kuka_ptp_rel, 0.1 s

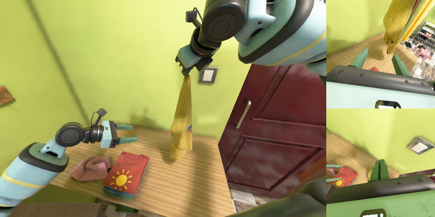R joints 132 42 -87 111 79 -89 44, 480 -186 531, 73 -3 -68, 26 -91 32, 3. L joints 51 35 -40 111 83 -57 -24, 463 45 277, 25 -87 -43, -96 -28 0, 70. Torso joints 519. Base. Head -12 33. Camera 96 -19 634, 82 -17 -55, -21 -98 0

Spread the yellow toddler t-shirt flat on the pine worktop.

R: PTP_REL {A1 -0.28, A2 0.08, A3 0.30, A4 -0.62, A5 1.16, A6 0.30, A7 -3.92}
R: GRIP(0.0)
L: PTP_REL {A1 -0.01, A2 0.01, A3 0.01, A4 -0.04, A5 0.04, A6 0.00, A7 -0.05}
